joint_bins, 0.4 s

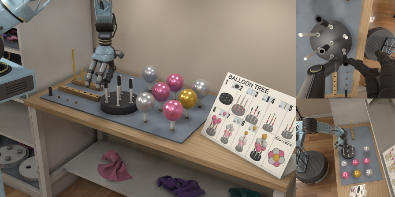R joints 28 48 39 114 -49 40 -147, 634 24 168, -7 -2 -100, -98 -18 7, 12, tips 0 -19 175, 30 94 176, 0 16 177, -30 100 174. Torso joints 611. Camera -535 -1323 910, 67 61 -43, 68 -74 0

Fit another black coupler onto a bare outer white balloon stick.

128 128 128 128 128 128 128 29 128 123 129 128 128 128 128 135 129 128 128 128 128
